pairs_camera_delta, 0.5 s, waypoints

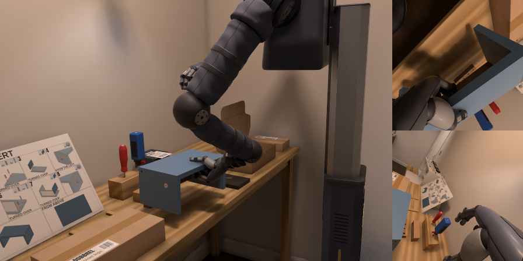R -9 -164 1524, -30 95 6, -85 -24 -46, 72, tips 14 3 124, 24 90 125, 7 91 126, -10 40 66, -22 39 60. L -11 117 1300, -82 -26 52, 13 -96 -27, 10, tips 17 -31 124, 25 -55 124, 6 -56 125, -12 -55 120, -27 -53 109. Base. Camera 569, -4 -97 -23

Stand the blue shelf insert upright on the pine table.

R: position x=+1 y=+0 z=+0 grip=+1 thumb thumb_x=-1 thumb_y=+0 thumb_z=+0 index index_x=+0 index_y=+0 index_z=+0 middle middle_x=+0 middle_y=+0 middle_z=+0 ring ring_x=+0 ring_y=+0 ring_z=+0 little little_x=+0 little_y=+0 little_z=+0 | L: position x=+1 y=+27 z=+7 rotation rx=+1.1 ry=-1.3 rz=-0.9 grip=-10 thumb thumb_x=-3 thumb_y=-42 thumb_z=-22 index index_x=-6 index_y=+19 index_z=-9 middle middle_x=-1 middle_y=+10 middle_z=-4 ring ring_x=+1 ring_y=+5 ring_z=-3 little little_x=+0 little_y=+0 little_z=+0 | base forward=+0 left=+0 turn_left=+0.0
